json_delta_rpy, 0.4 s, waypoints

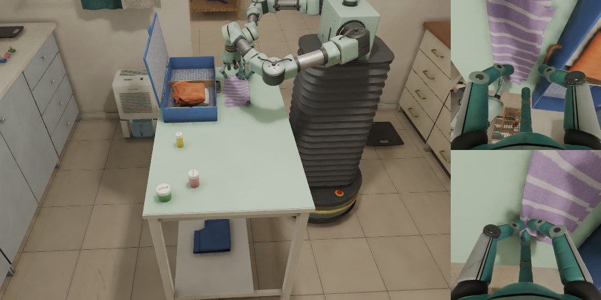R 469 -128 861, 8 3 -100, 96 -26 7, 6, tips 0 -12 146, 11 5 147, -8 4 147. L 553 15 968, 0 -25 -97, 76 63 -16, 48, tips 0 32 147, 27 -16 147, -28 -16 147. Base. Camera 650 1597 1855, -3 -75 -66, -100 5 -1

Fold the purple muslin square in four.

{"right": {"position": {"x": 0.0, "y": 0.0, "z": 6.0}, "rotation": {"roll": 2.0, "pitch": -7.9, "yaw": -0.2}, "grip": 0.00, "thumb": {"thumb_x": 0.0, "thumb_y": 7.1, "thumb_z": -3.4}, "index": {"index_x": -10.9, "index_y": -5.4, "index_z": -6.2}, "middle": {"middle_x": 11.6, "middle_y": -6.6, "middle_z": -6.6}}, "left": {"position": {"x": -1.2, "y": -25.0, "z": -5.0}, "rotation": {"roll": 2.6, "pitch": -1.2, "yaw": -5.9}, "grip": 0.33, "thumb": {"thumb_x": 0.0, "thumb_y": 0.1, "thumb_z": 0.0}, "index": {"index_x": 0.1, "index_y": 0.0, "index_z": -0.1}, "middle": {"middle_x": 0.0, "middle_y": -0.1, "middle_z": -0.1}}, "base": {"forward": -0.7, "left": -0.4, "turn_left": 0.0}}
